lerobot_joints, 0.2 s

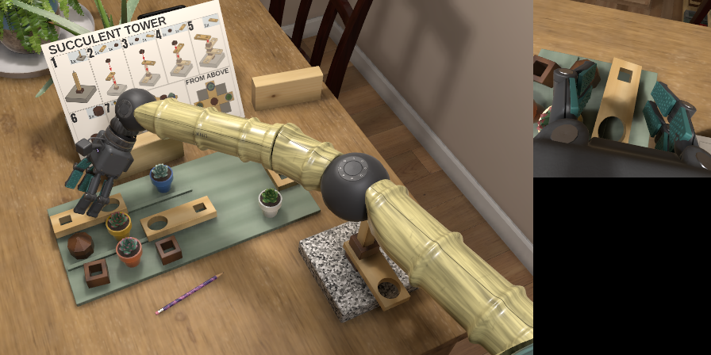R joints 87 -4 77 34 141 65 -62, 954 269 88, -12 67 -73, 99 0 -17, 76. Torso joints 577. Camera 94 272 1123, 56 -29 -78, -43 -90 2
{"j1.pos": 87.0, "j2.pos": -4.4, "j3.pos": 77.5, "j4.pos": 33.6, "j5.pos": 140.8, "j6.pos": 64.8, "j7.pos": -61.9, "grip.pos": 68, "t1.pos": 577.1}

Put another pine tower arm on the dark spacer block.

{"j1.pos": 86.7, "j2.pos": -4.7, "j3.pos": 77.4, "j4.pos": 33.2, "j5.pos": 140.7, "j6.pos": 64.7, "j7.pos": -62.1, "grip.pos": 68, "t1.pos": 577.1}
